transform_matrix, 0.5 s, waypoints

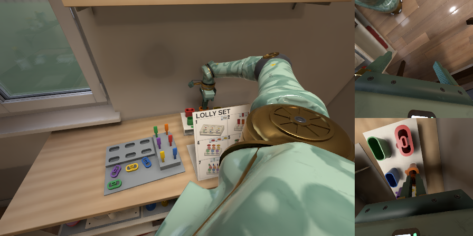R 350 -671 920, 1 1 -100, 67 -74 0, 11. L 323 430 799, 0 0 -100, 0 100 0, 110. Base. Head -54 43. Camera 102 -68 1416, 43 -60 -68, -81 -58 0
right matrix: 0.739 0.673 0.005 0.350 0.673 -0.739 0.008 -0.671 0.009 -0.002 -1.000 0.920; gripper: 0.011
left matrix: -1.000 -0.001 -0.001 0.323 -0.001 1.000 0.000 0.430 0.001 0.000 -1.000 0.799; gripper: 0.110
base: 0.000 0.000 0.000
head: -0.946 0.746

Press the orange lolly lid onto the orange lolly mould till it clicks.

right matrix: 0.739 0.673 0.006 0.350 0.673 -0.739 0.007 -0.670 0.010 -0.001 -1.000 0.913; gripper: 0.000
left matrix: -1.000 0.000 -0.001 0.324 0.000 1.000 0.001 0.430 0.001 0.001 -1.000 0.798
head: -0.945 0.746
